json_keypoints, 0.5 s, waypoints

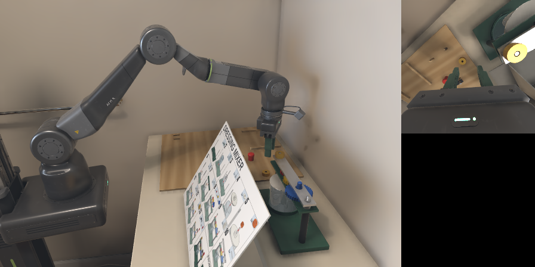R 738 -97 129, 0 0 -100, -61 -79 0, 43. Base. Camera 332 -893 632, 19 88 -44, 97 -23 -5
{"arm": {"points": [737.5, -97.2, 249.2, 757.0, -72.1, 129.2, 718.2, -122.2, 129.2]}, "base": [0.0, 0.0, 0.000]}

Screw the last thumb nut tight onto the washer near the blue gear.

{"arm": {"points": [741.5, -70.9, 176.0, 746.8, -39.8, 55.9, 735.4, -102.2, 56.0]}, "base": [-0.2, 0.0, 0.000]}
